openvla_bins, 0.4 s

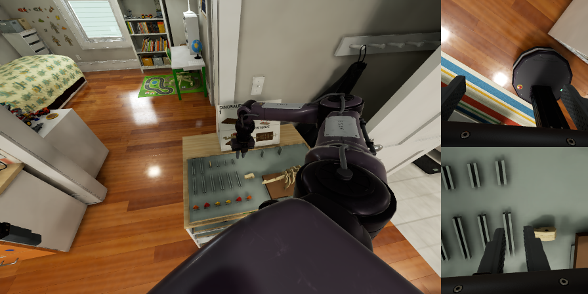R 107 48 797, -1 67 74, 98 -13 12, 20. L -447 227 290, 0 67 74, 77 -48 43, 110. Base. Head -40 48. Camera 1588, 0 -67 -75

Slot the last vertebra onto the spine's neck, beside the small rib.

56 126 144 128 128 128 47 128 128 128 128 128 128 255 128 128 128 128 128
